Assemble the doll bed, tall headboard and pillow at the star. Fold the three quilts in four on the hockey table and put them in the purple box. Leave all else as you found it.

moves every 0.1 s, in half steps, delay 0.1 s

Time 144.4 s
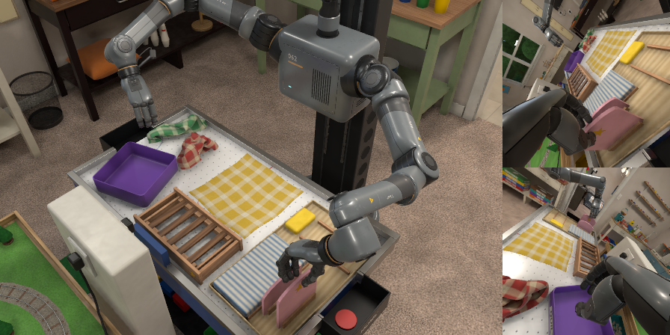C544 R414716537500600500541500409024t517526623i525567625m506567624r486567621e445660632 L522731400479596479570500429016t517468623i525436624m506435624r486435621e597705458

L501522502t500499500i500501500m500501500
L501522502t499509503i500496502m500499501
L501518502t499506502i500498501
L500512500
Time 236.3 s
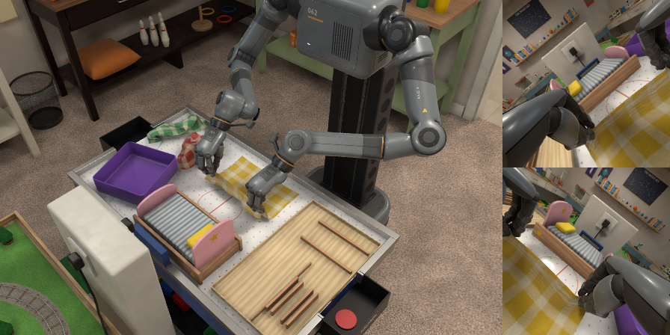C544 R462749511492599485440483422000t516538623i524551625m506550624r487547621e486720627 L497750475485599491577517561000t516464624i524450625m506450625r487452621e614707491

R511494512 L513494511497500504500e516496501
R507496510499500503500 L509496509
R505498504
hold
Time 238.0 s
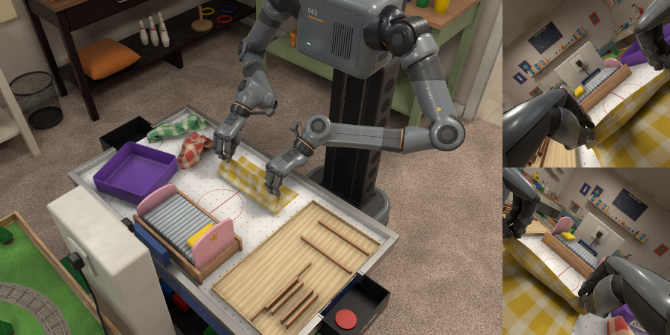C544 R475746524481595473443467424000t516538623i524551625m506550624r487547621e496722645 L510747489473594480574534558000t516464624i524449625m506450625r487452621e631710500

R523516522493500508500 L523516522495500507500e526502520
R522520520493500508500 L523520522493500508500
R521524518492500506500 L522524520492500506500
R518528518492500506500e526500525 L517528516492500506500
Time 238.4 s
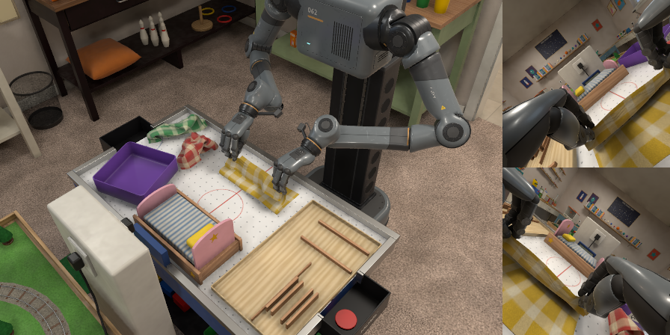C544 R479751528476592468445460427000t516538623i524551625m506550624r487547621e503722652 L515751493469592475572540556000t516463624i524449625m506450625r487452621e636711505

R515528515493500508500e524500521 L514530513493500508500
R510528511495500507500e524500515 L510528511493500508500
R507524505494500505500e521500509 L507524505494500505500
R505518504495500503500 L505518504496500505500
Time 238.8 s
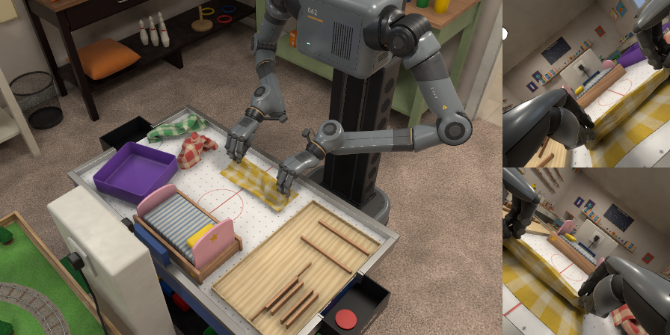C544 R482755530472589464447454428000t516538623i524551625m506550624r487547621e506722655 L516756495464589470570546554000t516463624i524449625m506450625r487452621e639713510

R505514504496500502500 L504514503
R501508502
L500502500
R500500500
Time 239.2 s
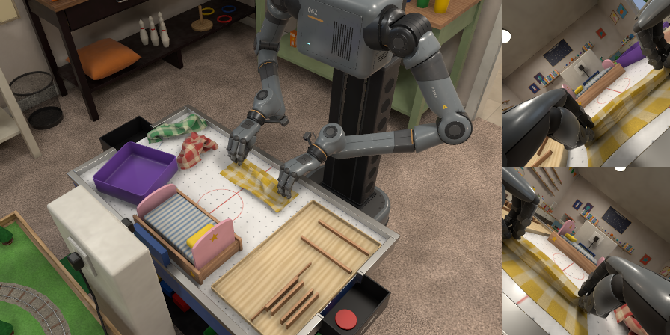C544 R482758531471588462448452430000t516538623i524551625m506550624r487547621e509722656 L517759496463588469570548553000t516463624i524449625m506450625r487452621e640713512

hold
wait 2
R498500501502500499500 L500500500502500499500
R497500499504500495500 L499500498504500495500
R496500497507500492500 L499500498507500492500
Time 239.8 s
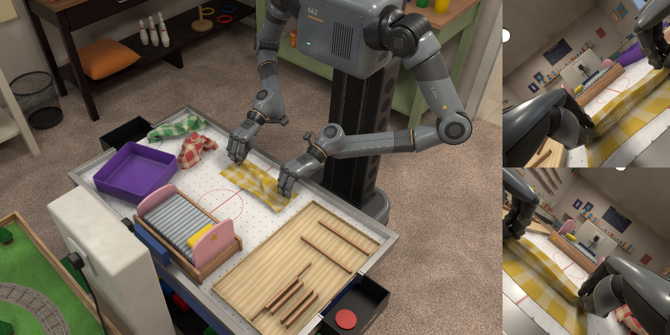C544 R482758531472589463447454429000t516538623i524551625m506550624r487547621e508722656 L517759496464589471570546554000t516463624i524449625m506450625r487452621e639713511

R498502496511500490500 L498500496511500490500
R499502498514500488500 L498502496513500486500
R497502499517500485500 L498502496516500483500
R496502497518500482500 L497504499516500483500
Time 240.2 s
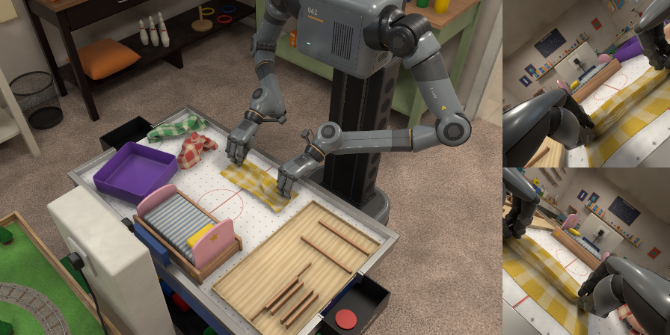C544 R482759531479593471444464426000t516538623i524551625m506550624r487547621e506723654 L517759496471593478573536557000t516463624i524449625m506450625r487452621e638712509

R496504497518500482500 L497504499516500483500
R498504496519500484500 L498504496518500482500
R498502496517500485500 L498504496518500482500
R496502497515502485500 L498504496515500485500e479488473
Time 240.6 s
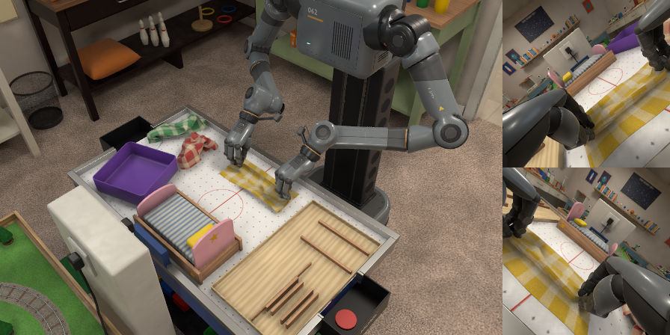C544 R482760531492599485440483422000t516538623i524551625m506550624r487547621e499723647 L517760496485599492577517561000t516463624i524450625m506450625r487452621e633710502

R496502497512502489500 L498504496511500487500
R499502498509500491500 L499504498509500491500
R499502498506498495500 L500504500505500493500
R500500500504500495500 L497502499503500496500
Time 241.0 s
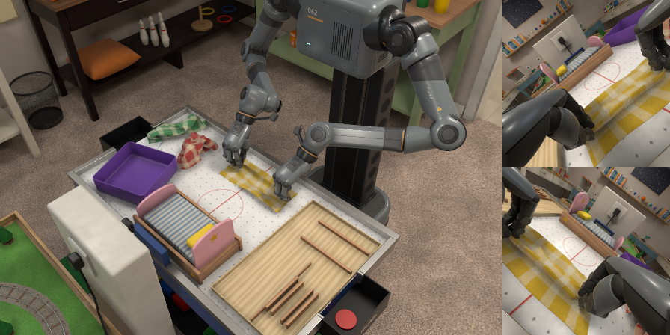C544 R482760530499600492439493421000t516538623i524551625m506550624r487547621e497723644 L517761495492600499578507562000t516463624i524450625m506450625r487452621e630709499

R500500500502500499500
L500500500
hold
hold
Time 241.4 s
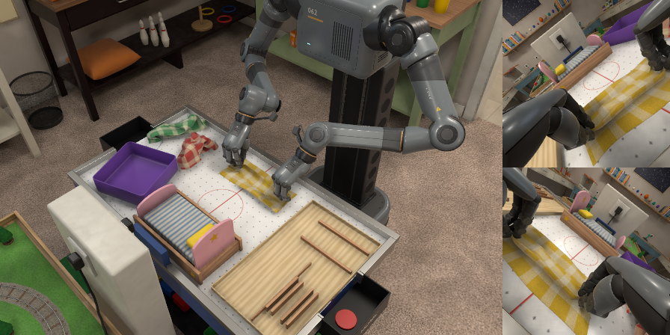C544 R482760530500600493439494421000t516538623i524551625m506550624r487547621e496723643 L517761496493600500578506562000t516463624i524450625m506450625r487452621e629709498

R498500501501500497500t504521492i499487495m500495498r500502500 L499500498502500499500t503476491i499514494m500506497r500499500
R497500499504500495500t502510496i500497498m500503499r499507500 L499500498504500495500t502488495i500503498m500498498r499492501
R497498499506500495500t501495499i501511500m500511500r499516500 L501498497505500493500t501504499i501489500m500490499r499487501
R499498498507500492500t501489500i501515500m500516500 L499498498507500492500t501510500i501485501m500485500r499485500
